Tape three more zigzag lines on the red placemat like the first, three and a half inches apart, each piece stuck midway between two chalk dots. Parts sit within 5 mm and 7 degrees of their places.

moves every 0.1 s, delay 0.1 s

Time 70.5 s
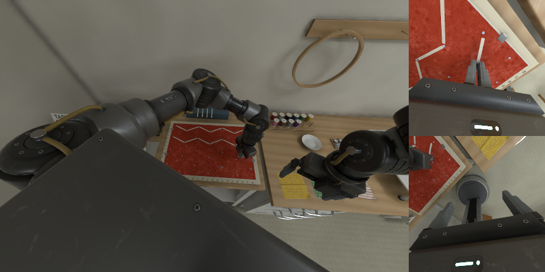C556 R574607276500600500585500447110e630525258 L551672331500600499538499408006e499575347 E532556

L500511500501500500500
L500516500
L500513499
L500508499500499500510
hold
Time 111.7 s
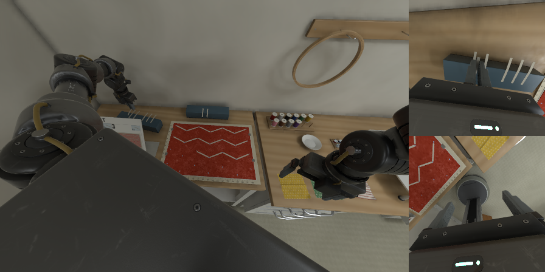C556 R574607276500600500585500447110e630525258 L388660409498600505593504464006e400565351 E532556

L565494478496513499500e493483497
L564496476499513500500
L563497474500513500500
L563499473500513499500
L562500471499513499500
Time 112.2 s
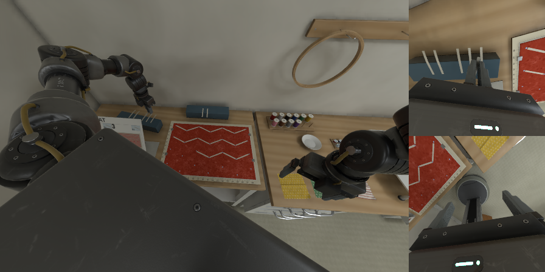C556 R574607276500600500585500447110e630525258 L420657398499600501583501444006e397558350 E532556

L561501468499513499500
L559502466499514500500e516501509
L557503462500514500500e520503511
L555504460500513500500e523502512
L552506457499513499500
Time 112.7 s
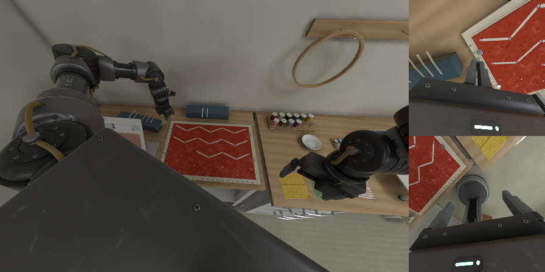C556 R574607276500600500585500447110e630525258 L450658381499600501567501426006e404559354 E532556

L549507455499513499500
L546509451499513500500
L543510450500513500500
L539513448500512500500e540516510
L535516448499511500500e541516509
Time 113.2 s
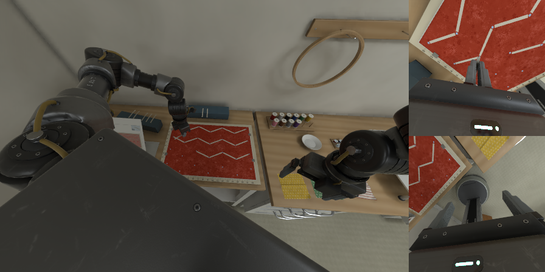C556 R574607276500600500585500447110e630525258 L474663357500600500549501413006e419564360 E532556

L526519456499509500500
L518519469500506499500
L509515483500503499500
L503509493
hold
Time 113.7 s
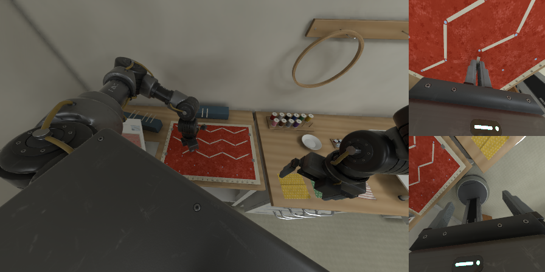C556 R574607276500600500585500447110e630525258 L484671340500600500538500408006e434573362 E532556

hold
L500500500
hold
hold
L499509500
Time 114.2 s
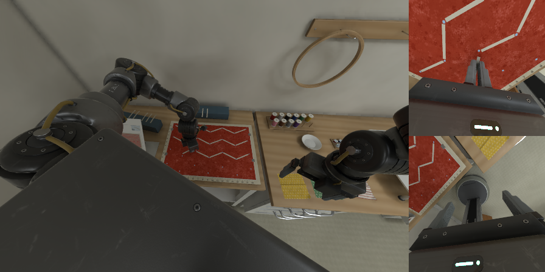C556 R574607276500600500585500447110e630525258 L484672340500600500538500408006e434573362 E532556

L499516500
L500517500
L501510500500500500510
hold
L500501500
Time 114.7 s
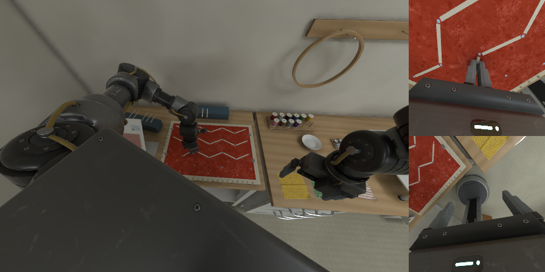C556 R574607276500600500585500447110e630525258 L484677340500600500538500408006e435577360 E532556

hold
L500499500
L502495499
L504491497500500499500
L506494494499501497500
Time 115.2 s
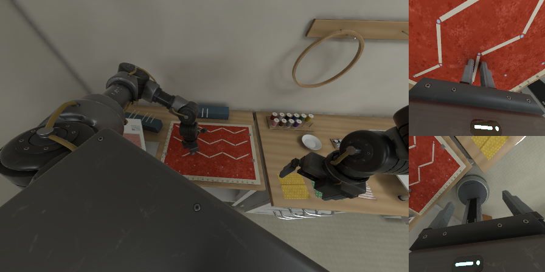C556 R574607276500600500585500447110e630525258 L484676340500600500538500408016e435577361 E532556

L506501492499500497500
L504508494
L502510498
L501507500499500501500
L500504500499500502500
